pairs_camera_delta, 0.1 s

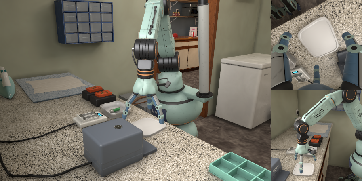R 37 92 854, 0 95 31, -28 30 -91, 142, tips 0 -82 147, 71 41 146, -71 41 146. Camera 399, 0 -95 -30

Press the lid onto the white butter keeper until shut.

position x=+0 y=+2 z=+1 rotation rx=-0.1 ry=-0.1 rz=-0.1 thumb thumb_x=+0 thumb_y=+0 thumb_z=+0 index index_x=+0 index_y=-1 index_z=+0 middle middle_x=+0 middle_y=+0 middle_z=+0
